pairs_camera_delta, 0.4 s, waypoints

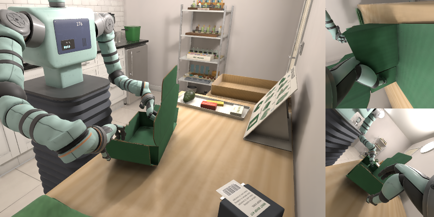R -141 111 656, 13 67 73, 34 -72 60, 59, tips 13 3 104, 18 75 105, 3 76 105. L -1 64 1037, 77 64 4, 27 -38 88, 0, tips 11 -29 104, 17 -39 104, 3 -40 104. Base. Camera 528, 2 -91 -41

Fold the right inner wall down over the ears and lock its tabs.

R: position x=+0 y=+42 z=+26 rotation rx=+4.8 ry=-2.1 rz=-3.0 grip=-1 thumb thumb_x=+0 thumb_y=+0 thumb_z=+0 index index_x=+0 index_y=+0 index_z=+0 middle middle_x=-1 middle_y=+1 middle_z=+1 | L: position x=+0 y=+5 z=+3 rotation rx=-0.2 ry=+0.6 rz=-1.3 thumb thumb_x=+4 thumb_y=-21 thumb_z=-8 index index_x=-1 index_y=+13 index_z=-7 middle middle_x=+0 middle_y=+5 middle_z=-4
